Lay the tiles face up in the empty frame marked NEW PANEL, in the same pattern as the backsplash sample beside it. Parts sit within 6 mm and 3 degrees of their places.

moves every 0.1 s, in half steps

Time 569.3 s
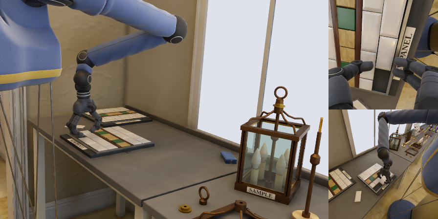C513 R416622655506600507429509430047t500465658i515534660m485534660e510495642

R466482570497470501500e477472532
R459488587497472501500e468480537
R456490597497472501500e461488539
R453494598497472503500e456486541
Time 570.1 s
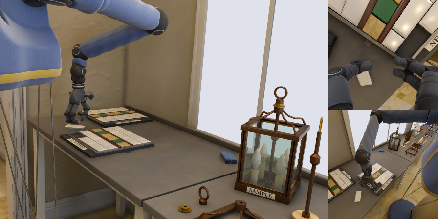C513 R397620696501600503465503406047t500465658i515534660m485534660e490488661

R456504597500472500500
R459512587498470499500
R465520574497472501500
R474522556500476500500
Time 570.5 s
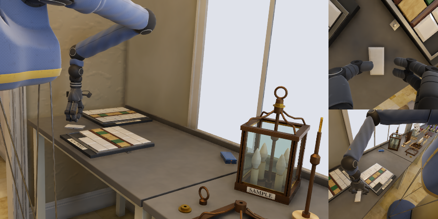C513 R389624714500600500486500401047t500465658i515534660m485534660e476488669

R484520535500484500500e466504517
R490514515502492501500
R496506505502496501500
hold
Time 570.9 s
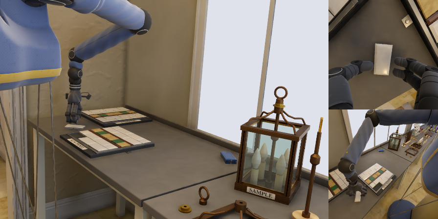C513 R388626718500600500493500400047t500465658i515534660m485534660e471489672

R498498499
hold
hold
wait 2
R498502499500502500500t500496505i500503504m500503504
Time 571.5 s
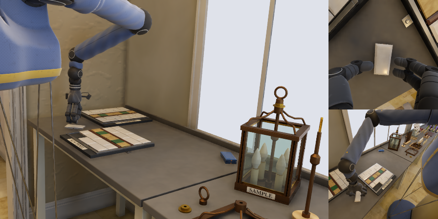C513 R388626718500600500492500400047t500465658i515534660m485534660e471489672

R497506501500504500500
R497512501501504498500
R497516501
R496518499500502500500
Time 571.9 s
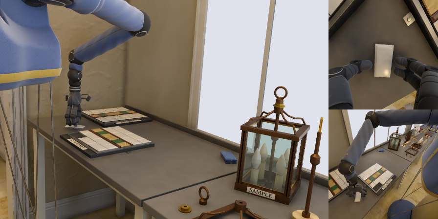C513 R388630718500600500490501400054t500461664i515537664m485538664e470491672

R498516499
R500512500
R498508499
hold
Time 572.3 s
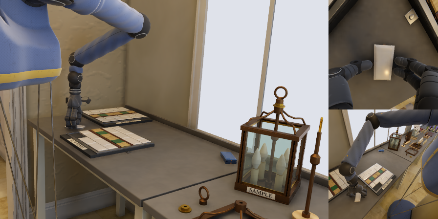C513 R388633718500600500489500401054t500461663i515537664m485538664e469493672

hold
hold
R498502499t500506495i500495496m500495496
R499506497
Ri500495497m500495497
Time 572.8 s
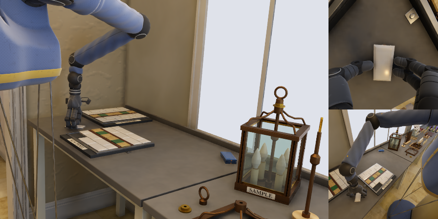C513 R388633718500600500489500401046t500466660i515534661m485534661e469494672

R498500499t500501499i500497499m500497499
Rt500495504i500495500m500494500
Ri500495500
Ri500499500m500500499
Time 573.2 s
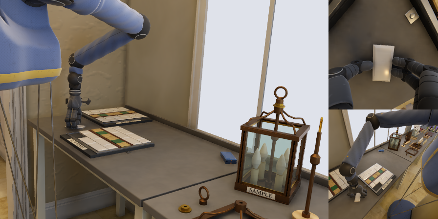C513 R388634718500600500490500401044t500463662i515529660m485529661e469494672

Rt500504497i500500499m500500499
Rt500506496m500499499
Rt500505496i500498499m500497499
Ri500497499
R498496499
hold
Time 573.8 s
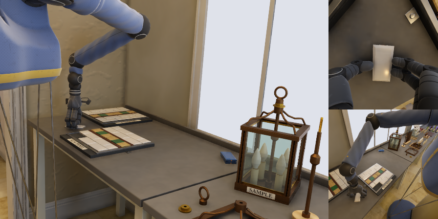C513 R388633718500600500490500401042t500465659i515529660m485529660e469494672

R498496499t500503499i500497499m500497499
R496494499t500504499i500496499m500496499
hold
R498490499
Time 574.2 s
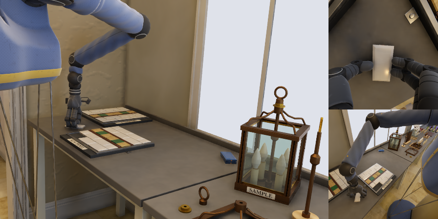C513 R387633718500600500489500401042t500465659i515529660m485529660e469494672

R499484497t500506498i500495498m500495498
R500474494500506500500
R503464486503514499500
R507456471503524499500t500507497i500494498m500494498
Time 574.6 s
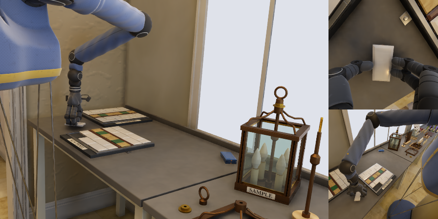C513 R388628717500600501485501401042t500464660i515529660m485529660e472491671

R511456455504532500500
R519466434504536500500
R524476417503538497500e552498471
R527484403503538497500e551504468
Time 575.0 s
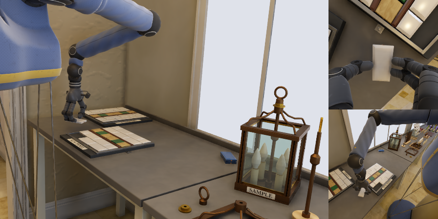C513 R392621703502600505459505409042t500464660i515529660m485528660e482490665

R529492398503538497500e550510466
R530500396503536497500
R529506400501536496500
R523514414501538496500e523514481
